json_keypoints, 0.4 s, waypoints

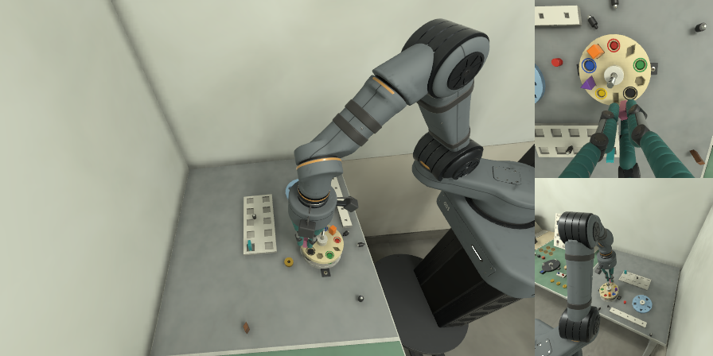R 533 19 94, 5 -2 -100, -67 74 -4, 14. Base. Camera 597 338 711, 3 -67 -74, -100 5 -9
{"arm": {"points": [527.9, 20.8, 213.6, 544.7, 6.2, 94.4, 521.9, 31.4, 93.0]}, "base": [0.0, 0.0, 0.000]}

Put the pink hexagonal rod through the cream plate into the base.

{"arm": {"points": [495.8, 45.9, 206.3, 508.2, 33.7, 86.7, 488.8, 55.0, 86.0]}, "base": [0.0, 0.1, 0.000]}
